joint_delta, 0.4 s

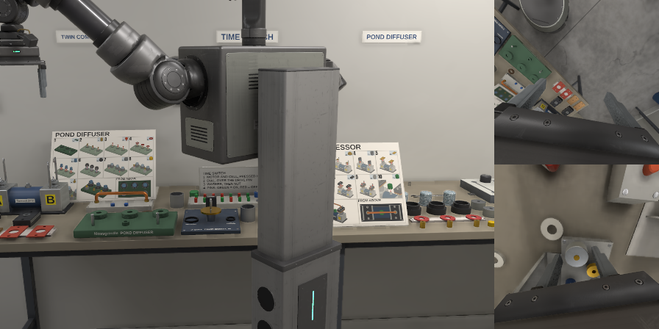R joints 85 59 -124 101 -53 -10 58, 420 -451 45, 0 0 -100, -95 32 0, 56. L joints -14 136 19 107 -74 41 127, 417 477 480, 0 0 -100, 0 100 0, 110. Torso joints 828. Base. Camera -899 822 587, 74 -63 -23, -64 -77 0

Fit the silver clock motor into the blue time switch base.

R495498500495505499492460 B500500500
